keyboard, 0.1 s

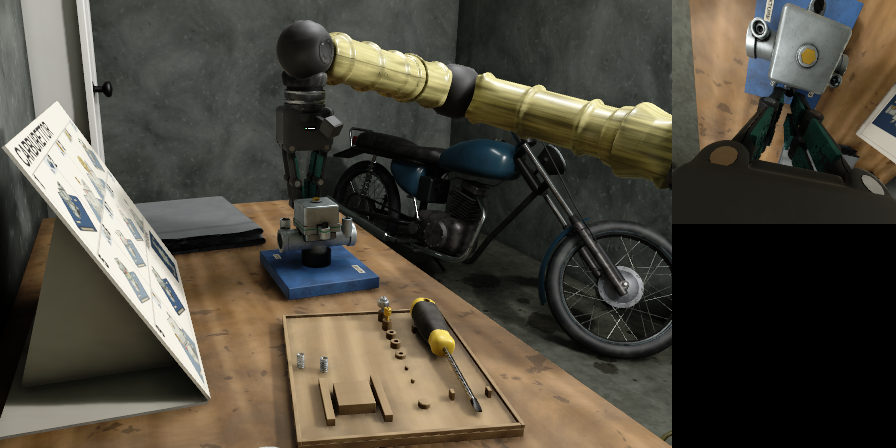R -49 236 936, -1 100 0, -94 -1 -35, 12. Camera 1164, 0 28 96, 100 -1 0

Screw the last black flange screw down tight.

> a3 s2 q8 z11
